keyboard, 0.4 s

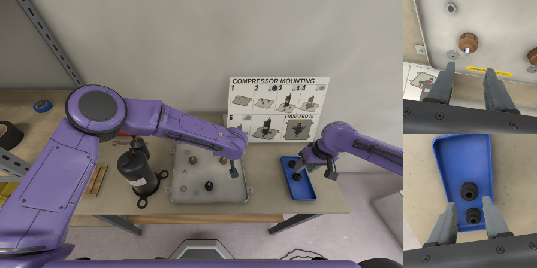R 396 593 292, 0 100 0, -100 0 0, 40. L 89 586 366, 0 90 43, -100 0 -1, 45. Base. Head 0 52. Camera 665, 0 79 62, 100 0 0

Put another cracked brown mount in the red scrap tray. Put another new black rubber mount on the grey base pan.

L> d5 f2 s4
